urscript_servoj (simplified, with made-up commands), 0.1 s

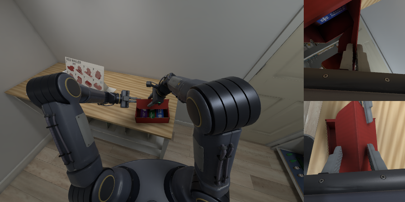R joints -59 39 -53 99 -130 -52 71, 479 14 174, 18 50 -85, 98 -1 20, 46. L joints -6 38 -22 101 73 68 6, 514 88 147, 21 -91 -36, 83 -3 56, 6. Torso joints 457. Base. Head 0 49. Camera 50 1 669, 66 0 -75, 0 -100 0
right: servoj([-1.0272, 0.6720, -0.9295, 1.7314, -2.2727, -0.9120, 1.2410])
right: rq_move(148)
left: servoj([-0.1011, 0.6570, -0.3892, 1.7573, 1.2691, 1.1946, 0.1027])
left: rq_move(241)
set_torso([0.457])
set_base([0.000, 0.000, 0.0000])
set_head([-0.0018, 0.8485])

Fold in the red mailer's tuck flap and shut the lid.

right: servoj([-1.0621, 0.6356, -0.9119, 1.8419, -2.2293, -0.7578, 1.1442])
right: rq_move(152)
left: servoj([-0.0790, 0.6474, -0.3744, 1.8216, 1.3355, 1.1767, -0.0716])
left: rq_move(254)
set_torso([0.456])
